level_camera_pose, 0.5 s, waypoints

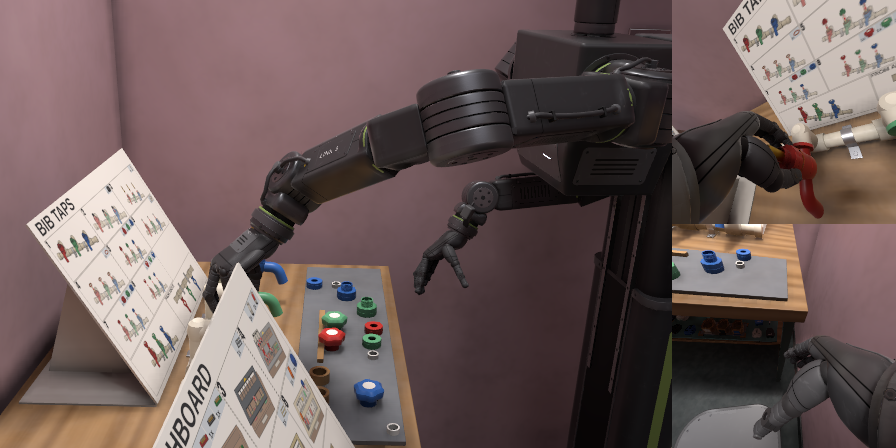R 231 595 1328, 8 84 -53, -88 31 36, 81, tips 13 -10 103, 18 89 104, 3 90 105, -11 90 102, -24 88 86. L -134 451 923, 0 100 0, 88 0 47, 28, tips 13 -18 104, 20 -58 105, 5 -60 105, -8 -34 49, -18 -33 44. Camera 570, 1 33 94, 100 -3 0
R558649582508584447412531536081t500500500i500500500m500500500r500500500l500500500 L466613481500600500588500547028t500500500i500500500m500500500r500500500l500500500

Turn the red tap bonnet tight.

L466612481500600500597500523013t502470490i498513496m500513495l500500499
